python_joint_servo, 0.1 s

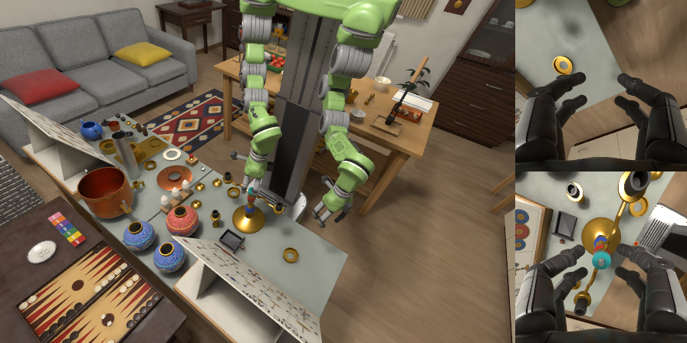R joints -39 18 48 45 113 150 -49, 492 111 220, 4 -9 -100, -91 -41 0, 41, tips 18 -29 147, 18 29 147, -18 28 147, -18 -29 147. L joints 30 -28 86 50 127 138 66, 413 391 183, 0 0 -100, -86 52 0, 42, tips 18 29 146, 18 -29 147, -18 -29 147, -18 29 147. Torso joints 736. Base. Camera 973 398 883, -60 -34 -72, -57 82 10
right.servo_j([-0.687, 0.322, 0.844, 0.792, 1.966, 2.614, -0.851])
right.gripper.move(0.041)
right.move_thumb(0.018, -0.029, 0.147)
right.move_index(0.018, 0.029, 0.147)
right.move_middle(-0.018, 0.028, 0.147)
right.move_ring(-0.018, -0.029, 0.147)
left.servo_j([0.526, -0.495, 1.502, 0.881, 2.224, 2.416, 1.150])
left.gripper.move(0.042)
left.move_thumb(0.018, 0.029, 0.146)
left.move_index(0.018, -0.029, 0.147)
left.move_middle(-0.018, -0.029, 0.147)
left.move_ring(-0.018, 0.029, 0.147)
torso.move(0.736)
base.move(0.000, 0.000, 0.000)

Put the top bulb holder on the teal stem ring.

right.servo_j([-0.630, 0.318, 0.880, 0.774, 1.983, 2.610, -0.953])
right.gripper.move(0.042)
right.move_middle(-0.018, 0.029, 0.147)
